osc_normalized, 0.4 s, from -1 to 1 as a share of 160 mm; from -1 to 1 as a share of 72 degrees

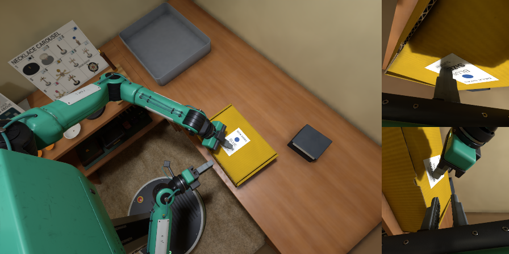R 463 -31 978, 96 -3 -27, 27 -2 96, 20. L 579 -11 927, 32 -59 -74, 88 47 0, 0. Base. Camera 427 -161 1724, 9 38 -92, 79 -59 -16

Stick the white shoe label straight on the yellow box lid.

[0.003, -0.001, -0.001, 0.000, 0.000, 0.000, 0.64, -0.007, 0.002, -0.036, 0.000, 0.000, 0.000, 0.99, 0.000, 0.000, 0.000]
